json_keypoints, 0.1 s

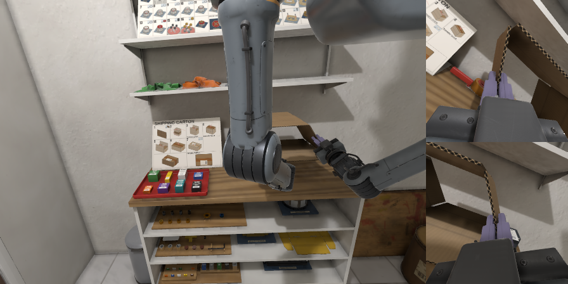R 515 -80 233, 98 13 18, 1 -85 52, 7. L 508 182 228, 98 13 18, 1 -85 52, 7. Base. Camera -328 284 545, 94 9 -34, 7 -100 -7
{"right": {"points": [398.1, -94.8, 211.8, 515.0, -68.1, 226.2, 515.4, -91.2, 240.3]}, "left": {"points": [390.8, 167.2, 206.6, 508.1, 170.9, 235.2, 507.7, 193.8, 221.2]}, "base": [0.0, 0.0, 0.000]}

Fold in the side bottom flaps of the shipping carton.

{"right": {"points": [399.2, -97.5, 212.5, 516.1, -70.9, 223.7, 516.3, -85.3, 237.5]}, "left": {"points": [393.9, 164.4, 207.3, 511.0, 176.7, 232.4, 510.7, 191.1, 218.6]}}
